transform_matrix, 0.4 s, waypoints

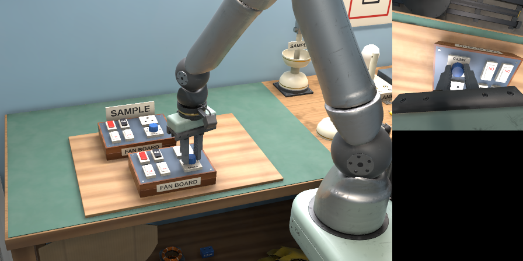R 297 -294 881, 0 0 -100, 97 25 0, 24. Base. Camera 618 704 1578, -27 -82 -51, -95 31 2
matrix: -0.255 0.967 0.001 0.297 0.967 0.255 -0.004 -0.294 -0.004 0.000 -1.000 0.881; gripper: 0.024
base: 0.000 0.000 0.000

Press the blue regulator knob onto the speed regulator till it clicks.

matrix: -0.241 0.971 -0.002 0.296 0.971 0.241 -0.003 -0.294 -0.003 -0.002 -1.000 0.861; gripper: 0.000
base: -0.001 0.000 0.000
